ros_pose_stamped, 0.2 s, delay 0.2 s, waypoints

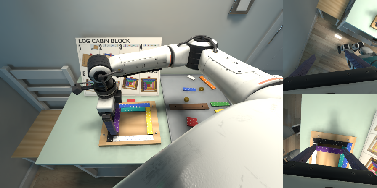R 426 -107 62, 0 0 -100, 84 -54 0, 118. L 260 402 307, 0 0 -100, 0 -100 0, 128. Base. Head -34 48. Camera 135 -44 523, 55 -38 -74, -56 -83 0
right_pose: {position: {x: 0.4265, y: -0.1066, z: 0.0625}, orientation: {x: 0.876, y: 0.482, z: -0.002, w: 0.002}}
right_gripper: {position: 0.1183}
left_pose: {position: {x: 0.2596, y: 0.4024, z: 0.3067}, orientation: {x: -1.000, y: -0.001, z: -0.001, w: 0.000}}
left_gripper: {position: 0.1280}
base: {forward: 0.0000, left: 0.0000, turn_left: 0.000}
head: {pan: -0.600, tilt: 0.837}

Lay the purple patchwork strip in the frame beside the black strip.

right_pose: {position: {x: 0.4269, y: -0.1040, z: 0.0571}, orientation: {x: 0.878, y: 0.478, z: 0.000, w: 0.000}}
right_gripper: {position: 0.1083}
left_pose: {position: {x: 0.2594, y: 0.4023, z: 0.3069}, orientation: {x: -1.000, y: -0.001, z: -0.001, w: 0.000}}
base: {forward: 0.0000, left: 0.0000, turn_left: -0.001}
head: {pan: -0.598, tilt: 0.837}
